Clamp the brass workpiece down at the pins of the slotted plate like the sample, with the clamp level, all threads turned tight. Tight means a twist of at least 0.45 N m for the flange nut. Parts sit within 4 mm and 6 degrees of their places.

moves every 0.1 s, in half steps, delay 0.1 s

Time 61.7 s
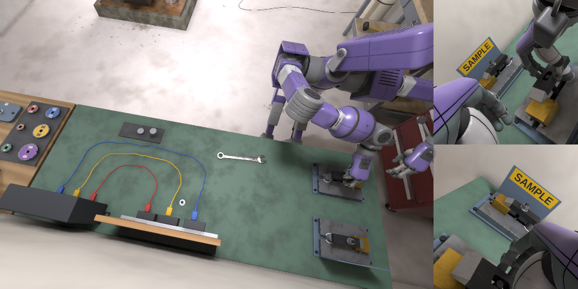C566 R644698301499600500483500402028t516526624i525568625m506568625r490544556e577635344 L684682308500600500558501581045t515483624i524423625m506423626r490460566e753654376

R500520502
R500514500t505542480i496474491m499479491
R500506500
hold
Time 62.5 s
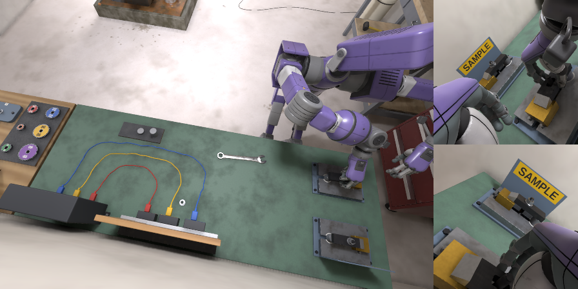C566 R644702301499600499483499402029t515524624i525568626m506568625r490544556e577636344 L684682308500600500558501581045t515483624i524423625m506423626r490460566e753654376

Rt500499500i501502500m500502500
Rt500499500i501502500m500502500
Rt500499500i500503500m500503500
R500498500t500493500i499507500m500508500r500498504
R500494500t500492500i499508500m500508500r500497506
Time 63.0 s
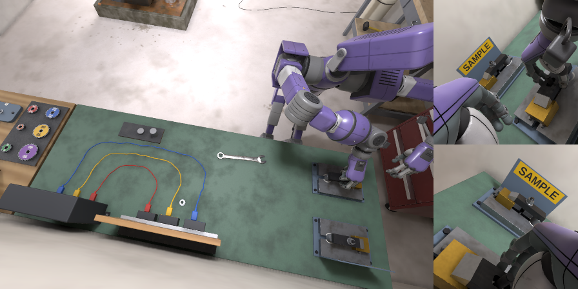C566 R644703301499600500483500402036t515522624i525572626m506572625r490543556e577636344 L684682308500600500558501581045t515483624i524423625m506423626r490460566e753654376

R500482500t500495500i499505500m500504500r500497507
R496468500500496500500r500499505
R482444501500486500500r500500504
R466426504500474500500
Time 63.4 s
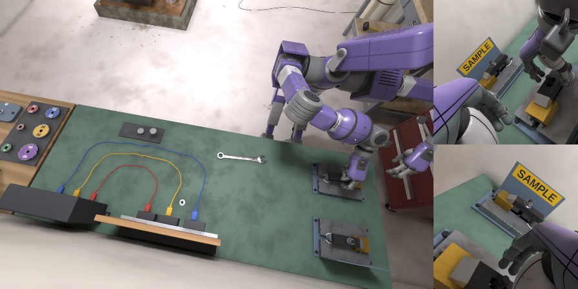C566 R644698301499600500485500401048t515515624i524578626m506578625r490540564e574633345 L684682308500600500558501581045t515483624i524423625m506423626r490460566e753654376

R448424507502458498500
R438436508502448498500
R444458508500454500500
R462478504500468500500
